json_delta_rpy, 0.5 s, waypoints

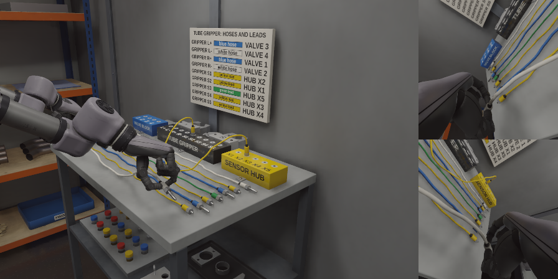R 303 -314 951, 2 -45 -89, 98 -18 11, 2, tips 15 33 108, 22 56 110, 5 45 62, -12 43 55, -28 40 51. L 309 309 950, 3 45 -89, -98 -17 -12, 2, tips 14 -33 108, 22 -55 110, 5 -45 63, -12 -43 56, -28 -40 51. Base. Camera -84 -908 1309, 62 71 -32, 75 -66 1

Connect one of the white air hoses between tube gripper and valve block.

{"right": {"position": {"x": 13.0, "y": 19.0, "z": 35.4}, "rotation": {"roll": 19.5, "pitch": 0.3, "yaw": 7.0}, "grip": 0.00, "thumb": {"thumb_x": 2.0, "thumb_y": 11.5, "thumb_z": -4.5}, "index": {"index_x": -1.0, "index_y": -12.5, "index_z": -8.5}, "middle": {"middle_x": 0.0, "middle_y": 0.0, "middle_z": 0.4}, "ring": {"ring_x": 0.2, "ring_y": -0.8, "ring_z": 0.6}, "little": {"little_x": 0.3, "little_y": -0.5, "little_z": 0.5}}, "left": {"position": {"x": 13.0, "y": -20.2, "z": 35.7}, "rotation": {"roll": -19.4, "pitch": 0.5, "yaw": -7.4}, "grip": 0.00, "thumb": {"thumb_x": 3.2, "thumb_y": -12.4, "thumb_z": -5.4}, "index": {"index_x": -1.0, "index_y": 12.5, "index_z": -8.5}, "middle": {"middle_x": 0.0, "middle_y": 0.3, "middle_z": 0.4}, "ring": {"ring_x": 0.2, "ring_y": 0.3, "ring_z": 0.1}, "little": {"little_x": 0.4, "little_y": 0.7, "little_z": 0.7}}, "base": {"forward": 0.1, "left": 0.0, "turn_left": 0.0}}
